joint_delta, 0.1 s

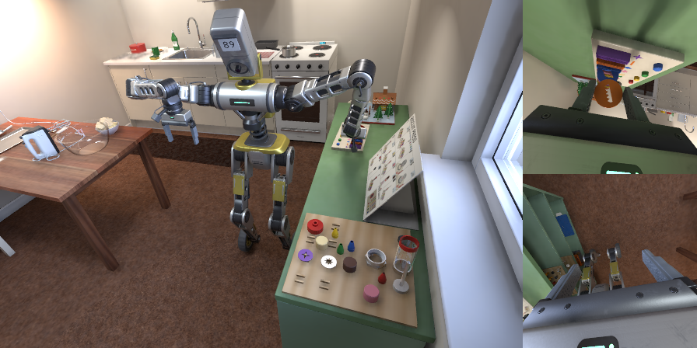R joints 117 44 -91 111 -66 99 -111, 373 -155 306, 0 0 -100, 0 -100 0, 110. L joints -27 122 -83 130 -106 33 -162, -155 475 91, -80 6 -60, -7 -100 0, 49. Torso joints 426. Base. Camera 1187 524 831, -74 -33 -59, -33 94 -10

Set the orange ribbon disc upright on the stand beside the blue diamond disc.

L491485494488503505498497 B500500500
